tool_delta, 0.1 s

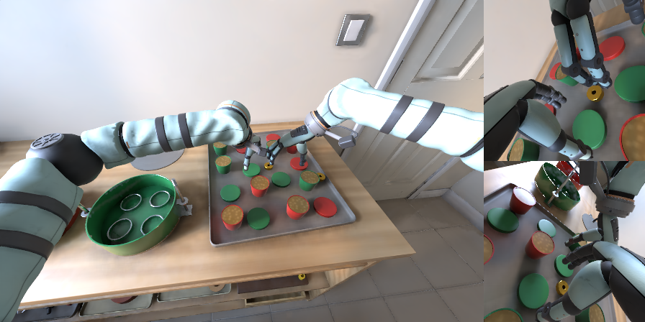R 122 331 345, 1 100 0, -99 1 13, 72, tips 13 -3 105, 18 81 106, 3 82 105. L 25 358 387, 0 100 0, -43 -1 -90, 70, tips 13 1 105, 18 -81 105, 4 -82 106. Base. Head 4 29. Camera 417, -1 69 73, 100 2 0

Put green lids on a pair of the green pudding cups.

R500505536500500483499t499500500i500500500m500500500 L500501527500501498502t500501500i500499500m500500500 B500500500 E500501
